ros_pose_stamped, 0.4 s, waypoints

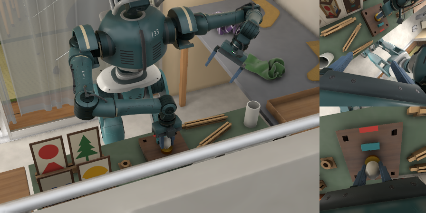R 403 3 74, 0 0 -100, -8 100 0, 33. L 295 277 289, -6 -50 -86, -68 -62 40, 110. Base. Camera 1559 -474 1378, -70 27 -66, 36 93 0
right_pose: {position: {x: 0.4030, y: 0.0029, z: 0.0742}, orientation: {x: -0.040, y: 0.999, z: 0.001, w: 0.000}}
right_gripper: {position: 0.0332}
left_pose: {position: {x: 0.2951, y: 0.2773, z: 0.2887}, orientation: {x: 0.897, y: -0.358, z: 0.069, w: 0.251}}
left_gripper: {position: 0.1100}
base: {forward: 0.0000, left: 0.0000, turn_left: 0.000}

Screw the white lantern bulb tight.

right_pose: {position: {x: 0.4030, y: 0.0020, z: 0.0742}, orientation: {x: 0.373, y: 0.928, z: 0.001, w: 0.000}}
right_gripper: {position: 0.0000}
left_pose: {position: {x: 0.2950, y: 0.2771, z: 0.2888}, orientation: {x: 0.897, y: -0.358, z: 0.069, w: 0.251}}
base: {forward: -0.0002, left: -0.0001, turn_left: 0.000}
